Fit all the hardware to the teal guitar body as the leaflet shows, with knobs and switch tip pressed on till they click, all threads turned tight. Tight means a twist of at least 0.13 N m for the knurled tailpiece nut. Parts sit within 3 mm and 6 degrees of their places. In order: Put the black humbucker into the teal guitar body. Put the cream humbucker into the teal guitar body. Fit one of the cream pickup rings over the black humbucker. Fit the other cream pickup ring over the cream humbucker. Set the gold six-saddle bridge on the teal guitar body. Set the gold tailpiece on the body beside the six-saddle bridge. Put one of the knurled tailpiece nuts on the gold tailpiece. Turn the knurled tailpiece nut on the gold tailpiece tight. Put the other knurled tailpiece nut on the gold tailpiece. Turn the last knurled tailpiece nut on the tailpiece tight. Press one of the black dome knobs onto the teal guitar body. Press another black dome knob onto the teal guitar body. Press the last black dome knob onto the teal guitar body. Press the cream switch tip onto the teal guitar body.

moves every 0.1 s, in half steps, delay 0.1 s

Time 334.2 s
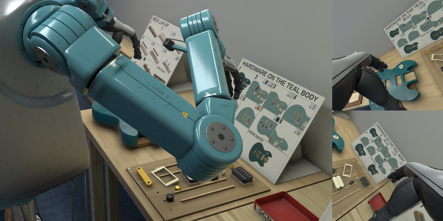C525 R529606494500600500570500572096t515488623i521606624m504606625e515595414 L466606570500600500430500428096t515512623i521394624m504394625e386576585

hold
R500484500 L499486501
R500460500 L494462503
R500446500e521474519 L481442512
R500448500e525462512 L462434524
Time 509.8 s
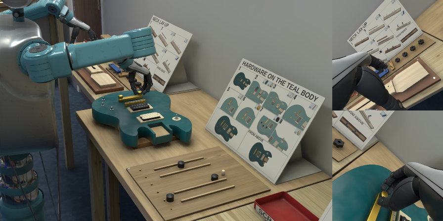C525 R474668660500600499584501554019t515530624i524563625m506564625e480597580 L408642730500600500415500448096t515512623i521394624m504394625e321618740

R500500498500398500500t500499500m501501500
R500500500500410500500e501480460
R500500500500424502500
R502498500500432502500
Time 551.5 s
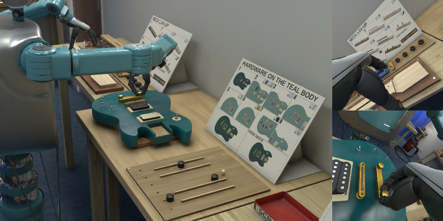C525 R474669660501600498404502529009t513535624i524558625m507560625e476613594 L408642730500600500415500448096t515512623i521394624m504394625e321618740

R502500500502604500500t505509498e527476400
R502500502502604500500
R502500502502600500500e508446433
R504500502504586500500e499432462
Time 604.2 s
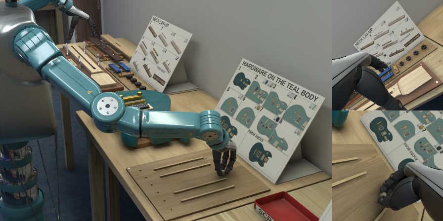C525 R544685541500600500569500572006t516534625i524555626m506555625e459630525 L408630730500600500415500448096t515512623i521394624m504394625e323611739

Rt499500500m500497500
Rt500504498i499497498m500499498
Rt501509497i499497498m500497498
R500498500t502513496i499497498m500496498
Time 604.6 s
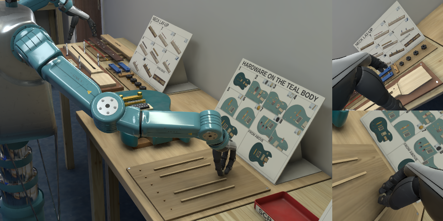C525 R544685541500600500569500572004t515535624i524552625m506554625e459630525 L408630730500600500415500448096t515512623i521394624m504394625e323611739

R500476500t501510497i499497499m500497499
R500450502m499496498
R495426510502498498500i499496498
R487412523502494498500i499495498
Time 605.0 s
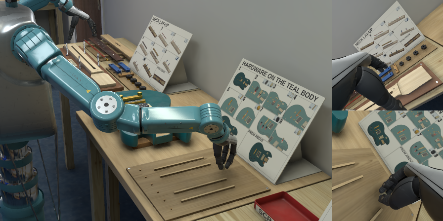C525 R543676542501600500569500573002t516536624i524553626m506555625e458627522 L408630730500600500415500448096t515512623i521394624m504394625e323611739

R477418546502492500500m500495498
R464436568502492500500t501509497i498495498m500495497
R458458585504492500500
R454474591504490500500
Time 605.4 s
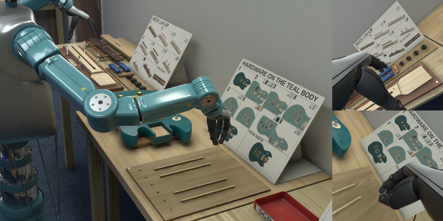C525 R538662553501600501565499576002t516536624i524552625m506554625e456625518 L408630730500600500415500448096t515512623i521394624m504394625e323611739

R452488595504490500500
R452496595502490500500
R450498595502492500500
R450498595504492500500
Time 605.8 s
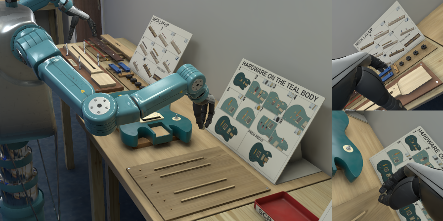C525 R527660576502600502559497581002t516536624i524553625m506554625e454629518 L408630730500600500415500448096t515512623i521394624m504394625e323611739

R452500595504490500500
R452502595502490500500
R452500595502492498500
R452502593502492498500
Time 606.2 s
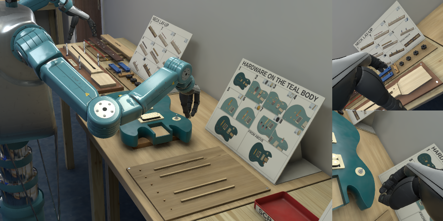C525 R517660597503600504554495584002t516536624i524553625m506554625e456634525 L408630730500600500415500448096t515512623i521394624m504394625e323611739

R456506585502492500500
R463510573504492500500
R477522548
R489530523502498500500
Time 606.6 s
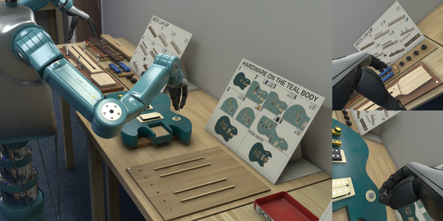C525 R510662612503600506549494587002t516536624i524553625m506554625e458639533 L408630730500600500415500448096t515512623i521394624m504394625e323611739

R496524506500498500500
hold
R500500500
hold
R500500500
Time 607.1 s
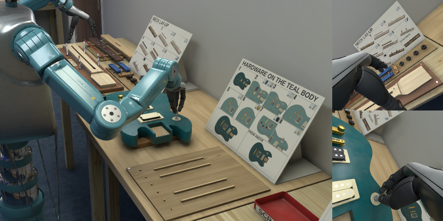C525 R509665613503600506549494587002t516536624i524553625m506554625e457640533 L408630730500600500415500448096t515512623i521394624m504394625e323611739

R502508502
R502516504
R500514502
hold
